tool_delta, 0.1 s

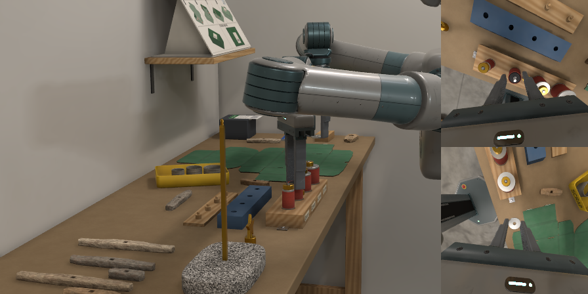R 254 347 1952, 0 100 0, -77 0 64, 33. L 167 415 1684, 0 100 -1, -24 1 97, 45. Base. Camera 1290, 0 19 98, 100 2 0

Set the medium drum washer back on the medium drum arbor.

R529488501500500497467 L505492452500500500500 B500500500
